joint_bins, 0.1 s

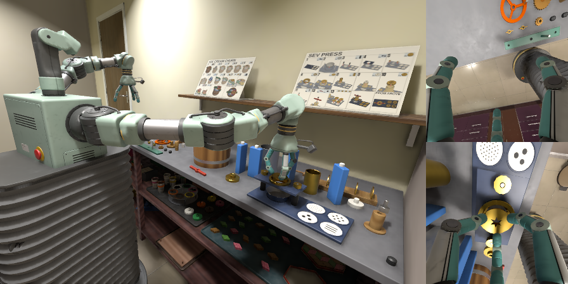R joints 99 77 -85 52 -143 128 -33, 382 -715 911, 0 1 -100, -78 63 0, 41, tips 0 -29 146, 25 14 146, -24 14 146. L joints 128 32 -116 63 -105 127 -109, 559 291 1095, 0 0 -100, 0 -100 0, 142, tips 0 82 147, 71 -41 147, -71 -41 147. Torso joints 248. Base. Camera -316 -801 1213, 85 45 -28, 48 -88 4

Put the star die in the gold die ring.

127 129 129 130 129 127 130 46 128 128 128 128 128 128 128 128 128 128 128 128 128 128 128 128 255 128 128 128 128 128 128 128 128 128 128 128 128 128
